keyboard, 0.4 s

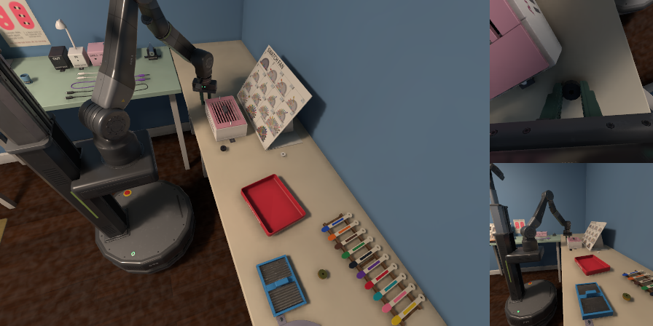R -150 728 969, 0 100 0, -100 0 8, 24. Base. Camera 749, 5 78 62, 100 -7 0

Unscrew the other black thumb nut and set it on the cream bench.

> f7 z33
